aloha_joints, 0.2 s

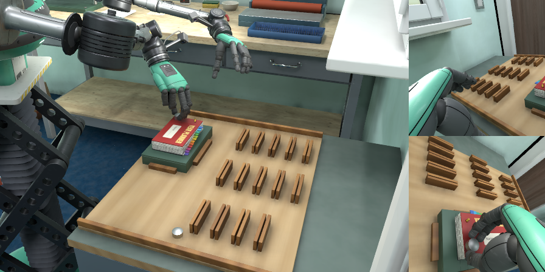R joints 81 13 -102 98 52 -109 141, 427 -28 86, 1 -3 -100, 56 -82 4, 20, tips 15 30 124, 24 64 126, 6 66 125, -10 42 57, -22 41 52. L joints 62 39 -67 57 141 -60 -64, 573 129 136, -14 -61 -78, -55 71 -45, 96, tips 15 12 123, 21 -106 124, 4 -106 125, -13 -107 122, -28 -104 102. Torso joints 324. Base. Camera 446 -974 580, 5 86 -52, 100 -6 0
[1.079, 0.677, -1.174, 0.989, 2.467, -1.041, -1.110, 1.00, 0.015, 0.012, 0.123, 0.021, -0.106, 0.124, 0.004, -0.106, 0.125, -0.013, -0.107, 0.122, -0.028, -0.104, 0.102, 1.408, 0.233, -1.782, 1.703, 0.915, -1.894, 2.468, 0.21, 0.015, 0.030, 0.124, 0.024, 0.064, 0.126, 0.006, 0.066, 0.125, -0.010, 0.042, 0.057, -0.022, 0.041, 0.052, 0.324, 0.000, 0.000, 0.000]

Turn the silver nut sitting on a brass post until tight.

[1.079, 0.678, -1.175, 0.990, 2.467, -1.040, -1.110, 1.00, 0.015, 0.012, 0.123, 0.021, -0.106, 0.124, 0.004, -0.106, 0.125, -0.013, -0.107, 0.122, -0.028, -0.104, 0.102, 1.460, 0.309, -1.844, 1.833, 0.825, -1.767, 2.297, 0.25, 0.015, 0.028, 0.124, 0.024, 0.065, 0.126, 0.006, 0.067, 0.125, -0.010, 0.042, 0.058, -0.022, 0.041, 0.052, 0.324, 0.000, 0.000, 0.000]
